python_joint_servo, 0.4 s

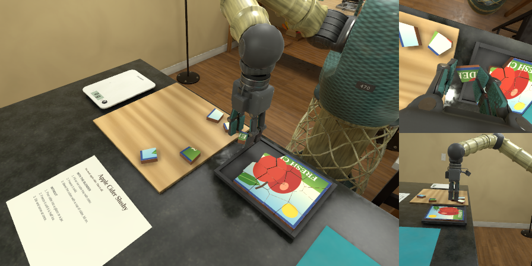R joints 130 40 54 103 -63 -77 61, 736 -196 70, 1 -1 -100, 19 98 -1, 46. Torso joints 593. Camera 1183 5 505, -58 -46 -68, -62 78 0
arm.servo_j([2.265, 0.699, 0.943, 1.790, -1.101, -1.346, 1.059])
arm.gripper.move(0.046)
torso.move(0.593)

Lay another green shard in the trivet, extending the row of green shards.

arm.servo_j([2.290, 0.596, 0.930, 1.852, -1.045, -1.266, 1.487])
arm.gripper.move(0.043)
torso.move(0.591)
